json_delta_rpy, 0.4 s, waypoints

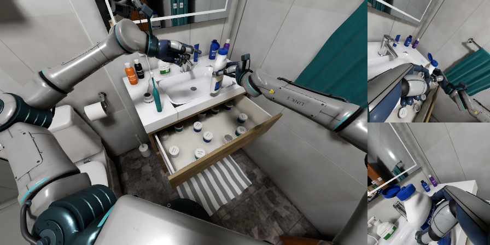R 716 4 1020, 37 86 -35, 92 -40 0, 73, tips 13 2 123, 20 90 123, 3 89 123, -13 88 119, -28 85 105. L 566 105 1119, -13 -94 -31, -97 6 24, 0, tips 33 -78 95, 29 -110 116, 5 -29 74, -8 -26 68, -19 -28 64. Camera 124 20 1323, 60 17 -79, 27 -96 0

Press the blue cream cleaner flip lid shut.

{"right": {"position": {"x": -55.6, "y": -24.0, "z": 8.0}, "rotation": {"roll": 0.5, "pitch": -0.7, "yaw": 17.5}, "grip": 0.63, "thumb": {"thumb_x": 4.0, "thumb_y": 41.6, "thumb_z": -7.4}, "index": {"index_x": 0.0, "index_y": -20.0, "index_z": 1.0}, "middle": {"middle_x": 0.7, "middle_y": -13.3, "middle_z": -2.1}, "ring": {"ring_x": 0.6, "ring_y": -6.3, "ring_z": 0.1}, "little": {"little_x": 0.0, "little_y": 0.1, "little_z": 0.4}}, "left": {"position": {"x": 21.1, "y": -23.2, "z": -20.0}, "rotation": {"roll": -2.0, "pitch": 1.7, "yaw": -7.5}, "thumb": {"thumb_x": -0.3, "thumb_y": -0.6, "thumb_z": 0.0}, "middle": {"middle_x": 0.1, "middle_y": 0.2, "middle_z": 0.7}, "ring": {"ring_x": -0.3, "ring_y": 0.6, "ring_z": 1.0}, "little": {"little_x": 0.6, "little_y": -0.3, "little_z": -0.5}}}
